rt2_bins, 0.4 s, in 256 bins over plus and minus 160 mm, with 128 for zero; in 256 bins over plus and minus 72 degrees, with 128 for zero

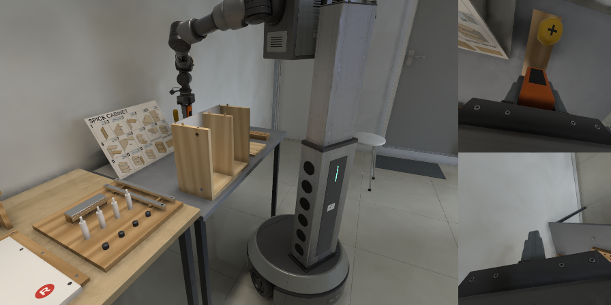R 620 -348 1230, 75 34 -57, -52 -24 -82, 0. L 588 373 908, 1 1 -100, 54 -84 -1, 42. Base. Camera -756 830 1279, 80 -44 -40, -49 -87 -3

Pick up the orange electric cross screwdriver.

0 128 128 128 128 128 128 254 128 128 154 128 128 128 180 128 128 128
